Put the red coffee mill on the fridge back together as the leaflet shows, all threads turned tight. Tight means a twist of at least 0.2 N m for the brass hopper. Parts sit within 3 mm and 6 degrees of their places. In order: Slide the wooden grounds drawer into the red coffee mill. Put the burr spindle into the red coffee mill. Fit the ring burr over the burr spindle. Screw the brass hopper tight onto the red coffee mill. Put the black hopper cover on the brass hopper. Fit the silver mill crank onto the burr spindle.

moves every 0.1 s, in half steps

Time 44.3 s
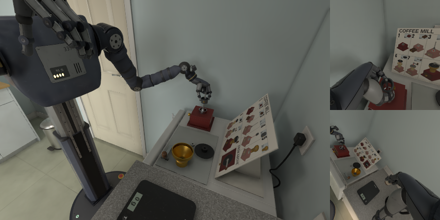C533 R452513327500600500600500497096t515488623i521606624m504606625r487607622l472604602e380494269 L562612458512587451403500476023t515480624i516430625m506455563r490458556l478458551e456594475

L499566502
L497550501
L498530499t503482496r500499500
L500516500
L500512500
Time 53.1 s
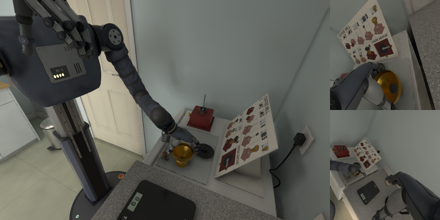C533 R452513327500600500600500497096t515488623i521606624m504606625r487607622l472604602e380494269 L522632373500600500400500491096t515515622i521391622m504390623r487388619l471392600e468600444

Lt500494502i500504502m500505502r500506503l501507504
Lt500495502i500504502m500505502r500506502
Li500504501m500505500r500505501l500502501
Li500503501m500506500r500505500
Lt500496501i500503501m500505500r500505500l500499500
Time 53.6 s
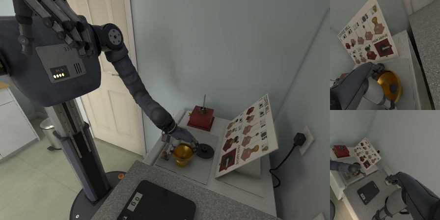C533 R452513327500600500600500497096t515488623i521606624m504606625r487607622l472604602e380494269 L522632373500600500400500491096t515510624i521397625m504398625r488397621l472398603e468600444

Li500503501m500501501r500507500l500501501
Lt500483503i500510502m500504501r500506500l500506503
Lt500468504i499518503m500509501
L500498500t501457502i499522503m500512501r500506501
L500490500t501459501m500512500r500507501
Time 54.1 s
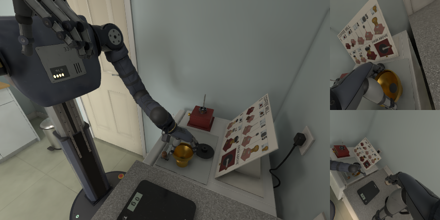C533 R452513327500600500600500497096t515488623i521606624m504606625r487607622l472604602e380494269 L522632373500600500400500491093t516506625i521399625m504398626r487402621l472403606e468600444

L500478500i499522503m500513500
L500456500t500460501e516494494
L501438503501498498500e521490492
L512426522501488498500e523490491
L523424546500474500500e521492492
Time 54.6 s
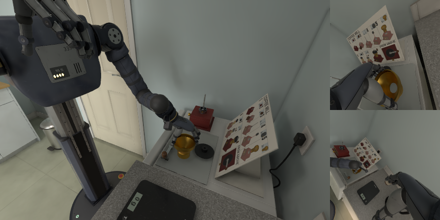C533 R452513327500600500600500497096t515488623i521606624m504606625r487607622l472604602e380494269 L523619375501600500401501487093t516506625i521399625m503398625r487402621l472403606e472598442

L534432566500462500500t498461501r501507501e521492497
L542440576500456500500e500500481
L543444577500454500500e453520432
L540450575502456501500e435522397
L536454577502454501500e456506394
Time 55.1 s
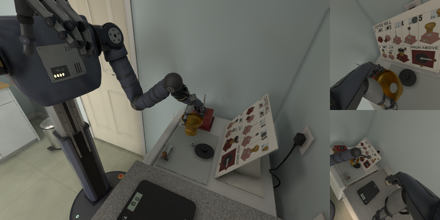C533 R452513327500600500600500497096t515488623i521606624m504606625r487607622l472604602e380494269 L534601397500600499416499445093t516506625i521399625m503398625r487402622l472403606e466601430

L538450581503452499500e487488404
L542448586503450499500e514476414
L546446588503450499500e534464427
L546446588503452499500t497461501m502513501r502506501e551458442
L545444586503452499500e563452457
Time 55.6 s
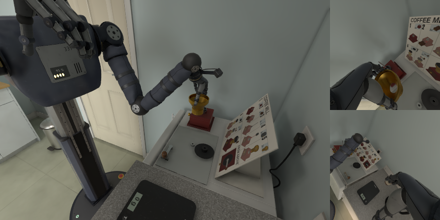C533 R452513327500600500600500497096t515488623i521606624m504606625r487607622l472604602e380494269 L544588418500600499446499416093t515506625i521399625m504398625r487402622l472403606e472593408

L544446584502450501500e571446470
L544448584503450499500e572440472
L544458584503452499500e565436468
L543472582503454499500t501461501m500513500e560436476
L539486577503456499500e556448505
